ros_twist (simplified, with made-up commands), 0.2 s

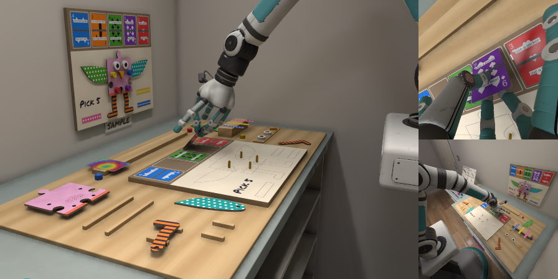R 630 -36 76, 42 7 -90, -90 -6 -43, 0, tips 0 -8 147, 101 -33 138, 7 6 147, -6 5 150, -101 -33 138. Base. Camera 171 903 336, 40 -88 -27, -91 -42 0

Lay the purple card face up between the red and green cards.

twist: {linear: {x: -0.039, y: -0.001, z: -0.048}, angular: {x: 0.00, y: 0.00, z: 0.00}}
gripper: {position: 0.000}
thumb: {thumb_x: 0.000, thumb_y: 0.000, thumb_z: 0.000}
index: {index_x: 0.000, index_y: 0.000, index_z: 0.000}
middle: {middle_x: 0.000, middle_y: 0.000, middle_z: 0.000}
ring: {ring_x: 0.000, ring_y: 0.000, ring_z: 0.000}
little: {little_x: 0.000, little_y: 0.000, little_z: 0.000}
cmd_vel: {linear: {x: 0.000, y: 0.000}, angular: {z: 0.00}}
